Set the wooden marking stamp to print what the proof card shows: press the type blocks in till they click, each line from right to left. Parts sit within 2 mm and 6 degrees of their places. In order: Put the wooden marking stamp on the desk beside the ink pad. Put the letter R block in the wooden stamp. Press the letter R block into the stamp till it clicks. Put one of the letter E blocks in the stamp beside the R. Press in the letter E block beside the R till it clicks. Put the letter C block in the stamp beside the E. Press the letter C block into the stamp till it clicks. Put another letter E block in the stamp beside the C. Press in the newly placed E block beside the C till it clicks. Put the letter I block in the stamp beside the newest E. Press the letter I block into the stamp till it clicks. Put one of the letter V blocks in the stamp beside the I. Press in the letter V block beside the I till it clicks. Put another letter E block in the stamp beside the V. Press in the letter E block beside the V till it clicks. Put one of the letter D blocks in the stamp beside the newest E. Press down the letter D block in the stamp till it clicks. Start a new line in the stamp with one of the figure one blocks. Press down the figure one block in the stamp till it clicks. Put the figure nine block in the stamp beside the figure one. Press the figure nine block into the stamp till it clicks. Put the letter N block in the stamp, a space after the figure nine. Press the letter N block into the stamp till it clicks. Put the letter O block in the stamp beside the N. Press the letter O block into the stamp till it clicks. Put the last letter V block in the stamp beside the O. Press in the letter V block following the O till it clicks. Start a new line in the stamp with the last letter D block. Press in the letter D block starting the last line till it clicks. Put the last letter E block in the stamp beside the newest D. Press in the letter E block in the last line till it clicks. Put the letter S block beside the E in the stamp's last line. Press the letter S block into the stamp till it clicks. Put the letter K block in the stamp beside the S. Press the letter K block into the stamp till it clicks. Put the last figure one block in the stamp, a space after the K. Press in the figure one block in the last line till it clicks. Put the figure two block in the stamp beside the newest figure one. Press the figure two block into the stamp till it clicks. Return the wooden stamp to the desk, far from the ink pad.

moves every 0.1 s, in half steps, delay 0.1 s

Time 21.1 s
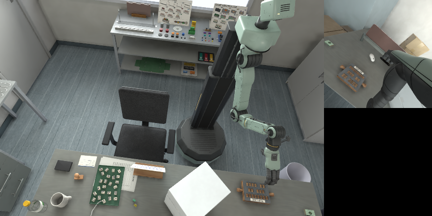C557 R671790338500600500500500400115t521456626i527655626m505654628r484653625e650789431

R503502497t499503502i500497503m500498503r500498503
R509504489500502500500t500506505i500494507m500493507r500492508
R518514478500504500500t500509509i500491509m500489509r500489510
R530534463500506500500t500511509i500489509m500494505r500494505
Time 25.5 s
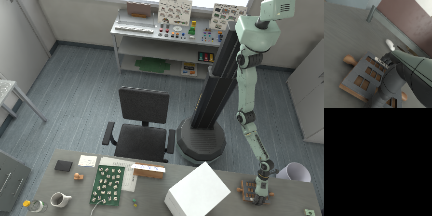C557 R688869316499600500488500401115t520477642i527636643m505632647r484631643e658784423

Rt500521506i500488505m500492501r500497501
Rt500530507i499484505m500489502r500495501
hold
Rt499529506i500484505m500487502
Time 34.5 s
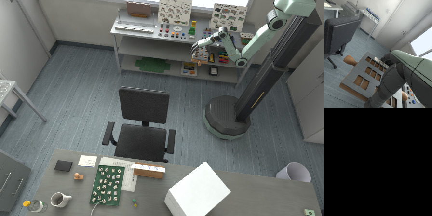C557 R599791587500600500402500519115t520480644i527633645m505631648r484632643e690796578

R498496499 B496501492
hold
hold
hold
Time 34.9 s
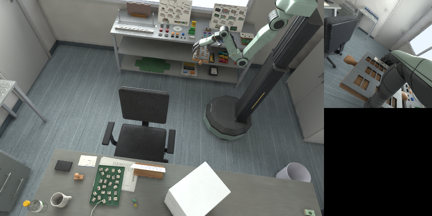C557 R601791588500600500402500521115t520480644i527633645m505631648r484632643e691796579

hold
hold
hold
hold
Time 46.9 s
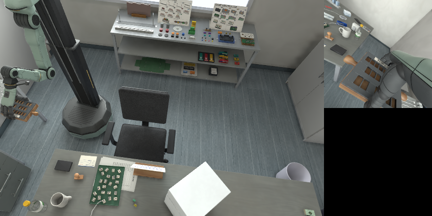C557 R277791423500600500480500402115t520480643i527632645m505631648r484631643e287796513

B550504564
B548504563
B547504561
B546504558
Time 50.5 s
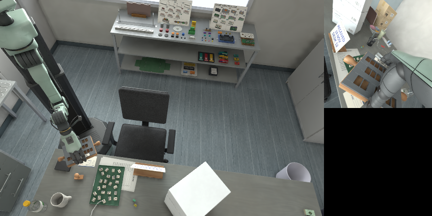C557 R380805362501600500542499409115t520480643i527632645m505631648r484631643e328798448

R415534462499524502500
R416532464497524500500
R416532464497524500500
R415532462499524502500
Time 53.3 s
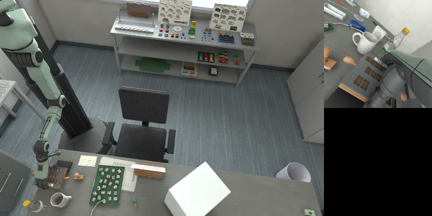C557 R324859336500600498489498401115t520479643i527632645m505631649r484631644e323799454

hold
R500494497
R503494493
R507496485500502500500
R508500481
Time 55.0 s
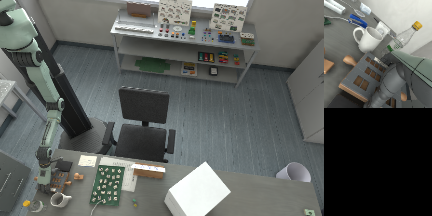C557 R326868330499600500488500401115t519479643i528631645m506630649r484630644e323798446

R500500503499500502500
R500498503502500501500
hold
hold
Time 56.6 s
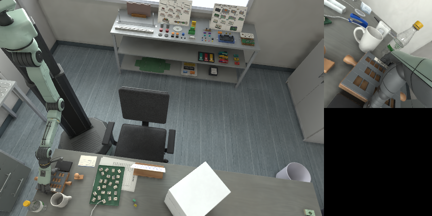C557 R326868330499600501489501401115t520477643i527634644m505632648r484632644e323798446

Rt499498498i500502498m500502498r500502498
Rt500494496i500506496m500507495r500507495
Rt504491494i500510493m500511490r500507494
Rt502495496i500507495m500508493r500508494
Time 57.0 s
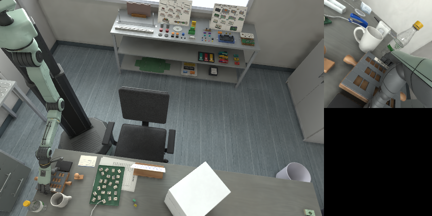C557 R326868331499600501488501401115t521472639i528639640m505639642r484638639e323798446

Rt499498498i500503498r500505496
Ri500499501
Rm500499500
hold
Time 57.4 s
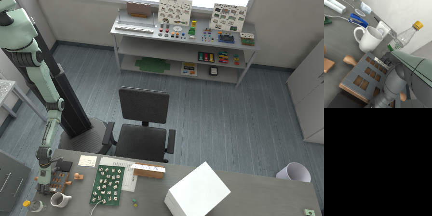C557 R326868331499600501488501401115t519470637i528641638m505642639r484643635e323798446

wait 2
R498498499
R498494499
R500488500
R500480500
R500468500
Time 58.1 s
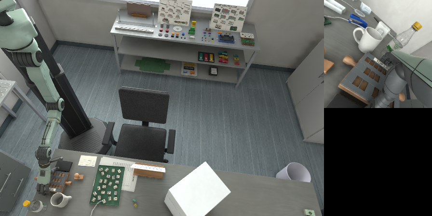C557 R326866330499600501488501401115t519470637i528641639m505642639r484643635e323798446

R500450500
R500438500
R500432500
R500430500
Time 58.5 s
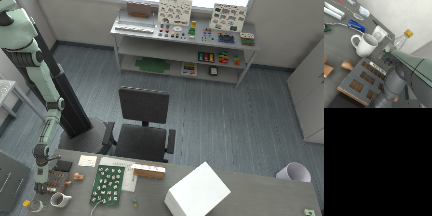C557 R326855330499600501488500401115t519470637i528641639m505642639r484643635e323798447

R501436498
R501446498
R500462500
R500476500
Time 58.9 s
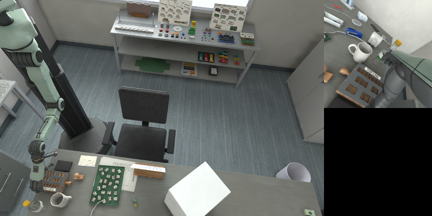C557 R326843330499600501488500401115t519470637i528641639m505642639r484643635e323798446

R500490500
hold
R500500500
hold
hold
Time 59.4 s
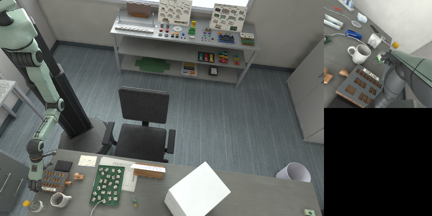C557 R326839330499600501488501401115t519470637i528641639m505642639r484643635e323798445

Rt500501501i499499501m500495502r500499500
Rt502505504i496494505m500468503r499482504
Rt502510508i494486509m501429484r500436497
Rt500514509i494484509m502425463r502416469
Rt502512506i496489505m502448454r503432443
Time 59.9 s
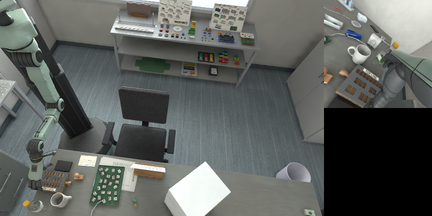C557 R326840330499600501488501401114t521477643i523633645m506587634r483597637e323798445

Rt499508503m502480470r503471453
Rm501495487r501493476
Rm500499493r500499492
Rt499501500i500494501m500499495
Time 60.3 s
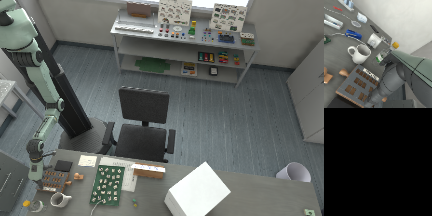C557 R326840330499600501488501401083t520487647i520625648m508553594r486549583e323798445

R510500500t500504501i500491501
R524500502t500507501i500489501
R549498503t500510501i500490501
R575498506t500511500i500490500
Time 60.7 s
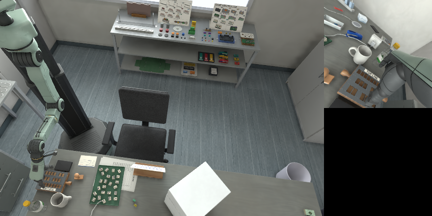C557 R329840331499600501488501401071t520493649i520614650m508552590r486549580e324798445

R596498505498500499500t500511500i500490500
R612498505t500510500i500489500
R616498506t500510500i500489500
R616498506t500511500i500489500
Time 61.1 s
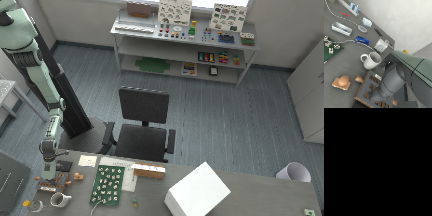C557 R351839332499600500488500401051t520506649i520600650m508552590r486549580e328798443

R616498506t500511500i500489500
R616498506500500497500t500510500i500490500
R615500507t499510500i500489500
R610500506t500510500i500495500
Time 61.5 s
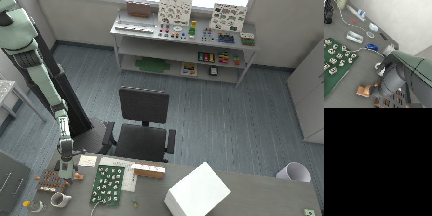C557 R377839333499600500488500401031t520519649i520587650m508552590r486549580e336796437

R594498504t500510500i500495500
R576498504t500500499
R552498503t501507498i502487497m500500498r500500498
R532500502t500501500i500498500m500501500r501500500
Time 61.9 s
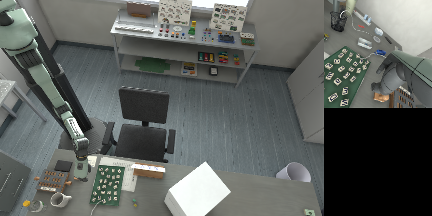C557 R395839334499600500488500401019t520528649i520581650m508552590r486549580e342794433

R514500501t500503501
Rt499501501m500500501
Rt500504499i500496499
Rt500502500i500501500
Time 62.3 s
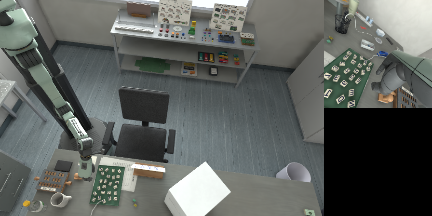C557 R399839335500600500488500401016t520531649i520579650m508553590r487549580e344793431

Ri500501500
hold
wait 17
R501500498
hold
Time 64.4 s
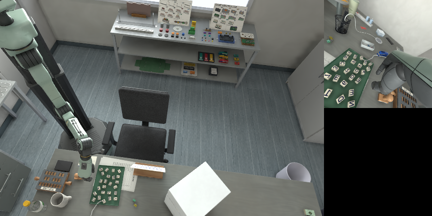C557 R399839334500600500488500401014t520532649i521579650m508552589r487549580e344793431

hold
hold
R500492500
R500484500
R500488500
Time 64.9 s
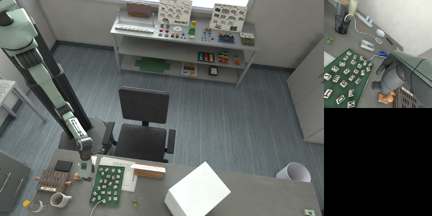C557 R399837334500600500488500401014t520532649i521579650m508552589r487549580e345793431

R499500502
R500510500
R500514500
R500510500
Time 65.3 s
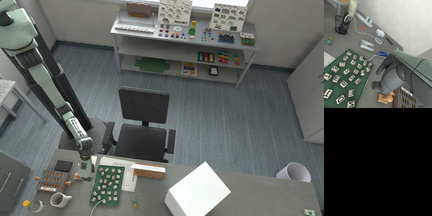C557 R399838334500600500488500401014t520532649i521579650m508552589r487549580e345793431

hold
hold
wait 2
Re500508500
hold
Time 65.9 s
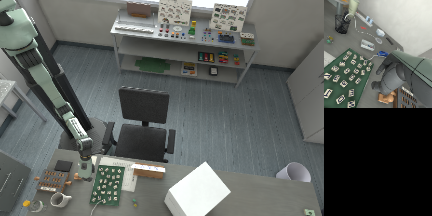C557 R399839334500600500488500401014t520532649i521579650m508552589r487549580e344794431

R500498500e501518498
Re503522497
Re503528497
Re504528495
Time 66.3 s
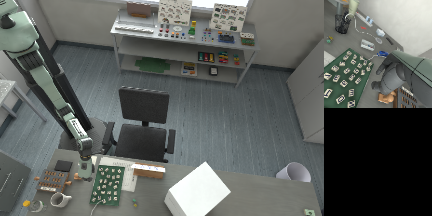C557 R399839334500600500488500401014t520532649i521579650m508552589r487549580e345798431

Re505530494
Re505532494
R500498500e506534492
Re508536491
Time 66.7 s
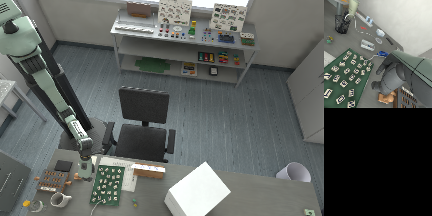C557 R399839334500600500488500401014t520532649i521579650m508552589r487549580e346805429

Re509536489
Re509536489
Re509536489
Re510536488
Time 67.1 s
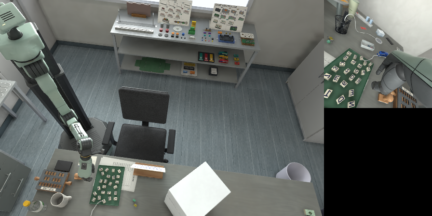C557 R399839334500600500488500401014t520532649i521579650m508552589r487549580e348813427

Re510536488
Re510534488
Re510532488
Re511532486
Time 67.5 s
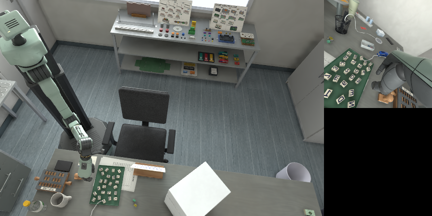C557 R399839334500600500488500401014t520532649i521579650m508552589r487549580e350821425

R500500500e511532486
R500502500e510528488
Re509522489
Re508516491
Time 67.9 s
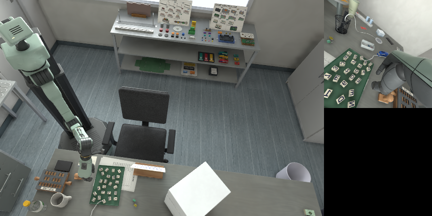C557 R399839334500600500488500401014t520532649i521579650m508552589r487549580e352827422

Re505514494
hold
R500502500e503506497
hold
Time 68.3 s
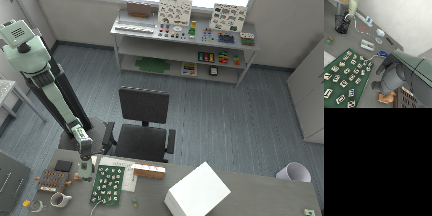C557 R399839334500600500488500401014t520532649i521579650m508552589r487549580e353829421

hold
hold
hold
R505500497500492500500
R513498493500484500500
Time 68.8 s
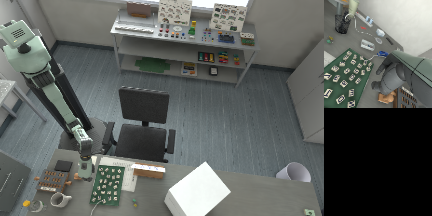C557 R399839334500600500489500401014t520532649i521579650m508552589r487549580e353829420

R526500487500468503500
R536502480499454504500
R546504475498442506500
R551506474498436506500
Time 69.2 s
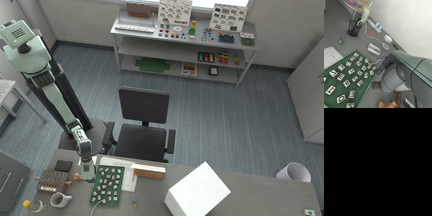C557 R405839331497600499516500401014t520532649i521579650m508552589r487549580e354827417

R554508474498432506500
R554512474496432505500
R553514473495432503500
R553516473495432503500
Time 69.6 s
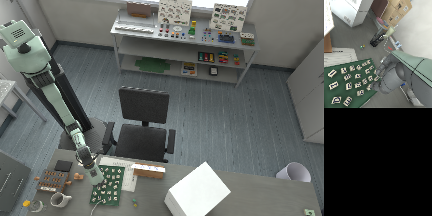C557 R417841325493600495562501422014t520532649i521579650m508552589r487549580e356823410

R554520474494432501500
R553524473494432501500
R548530475494434501500
R547532476493438499500
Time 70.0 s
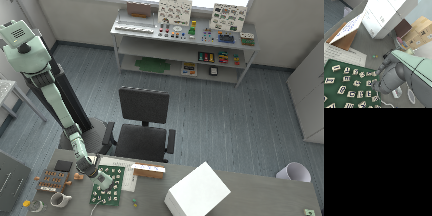C557 R429846319494599488593501463014t520532649i521579650m508552589r487549580e359815400

R539538480494448498500
R531542484494458498500
R519536492496474499500
R510526498498488499500
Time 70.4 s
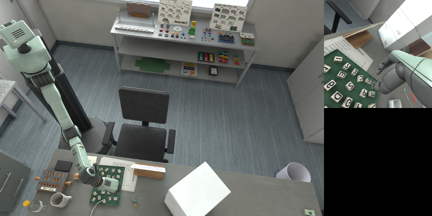C557 R437854314499598483600500498014t520532649i521579650m508552590r487549580e362807393

R503514500
R500506500
hold
hold
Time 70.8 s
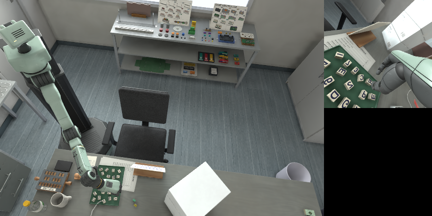C557 R437857314500598482600500501014t520532649i521579650m508552590r487549580e362807392

hold
R498510496500498500500
R498522493
R498538493
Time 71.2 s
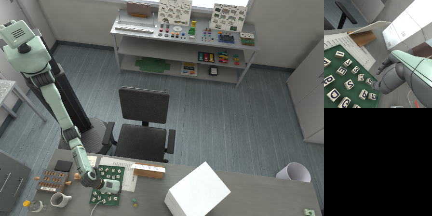C557 R437859313501598482600500502014t520532649i521579650m508552590r487549580e362806392

R498548493
R498540496
R500524500
R500512500
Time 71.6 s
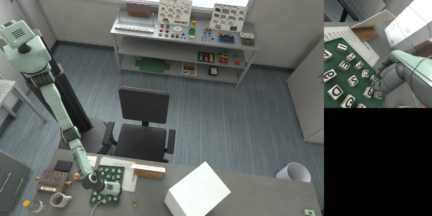C557 R437868313501598482600500502014t520532649i521579650m508552590r487549580e362805391

hold
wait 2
Rt500502500i500499500
Rt500505500i500496500
Rt500505500
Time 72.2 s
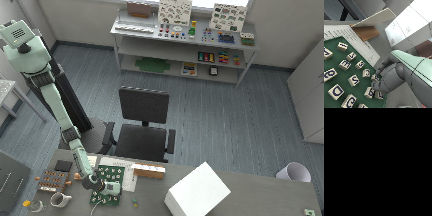C557 R437868313501598482600500502011t520534649i521578650m508552589r487549580e362805391

Rt499505500i500496500
Rt500505500i501496500
Rt500505500i501496500
Rt500505500i500495500
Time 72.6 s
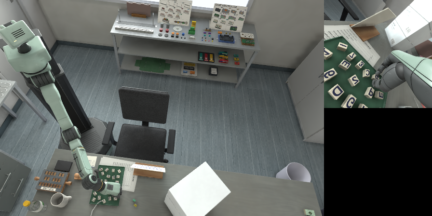C557 R437868313501598482600500502004t519540649i521573650m508552589r487549580e362805391

Rt500502499i500498499
Rt501507498i501493498m500500498r499500498
Rt501511496i502489496m500500496r500500496
Rt501512496i502488496
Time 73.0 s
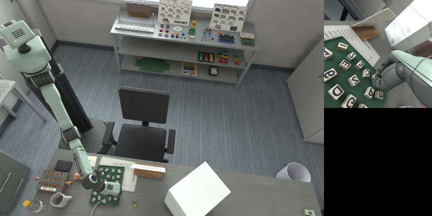C557 R437868313501598482600500502002t519541649i521572650m508553588r487549579e362805391

Rt501513496i502488496m500500496r500500496
R501498498m500500496r500500497
R501490498m500500496r500500497
R497480500500502500500m500500496r500501497
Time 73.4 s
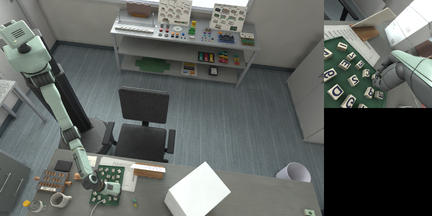C557 R437867312501598482600500502001t519541648i522571650m508553582r487549573e363805391

R492470501500510500500
R483466502500522500500m500500496r500501497
R470472502502538501500
R459480503502550501500t502512496m500500497r500501497
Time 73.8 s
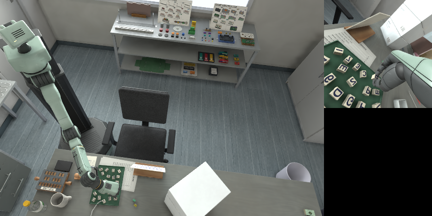C557 R433861313498598483599500485001t519542648i522571650m508553578r487550570e360811396

R453488504499560502500m500501498
R449494503499566502500
R446496503499566502500
R446498503499568502500
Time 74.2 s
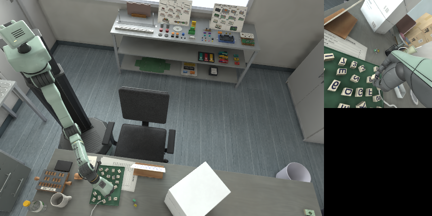C557 R422858313490598486581500441002t519542648i522571650m508554576r487551568e355821406

R446500503500568500500
R448500501502568501500
R446500500500568503500
R445502502499568504500
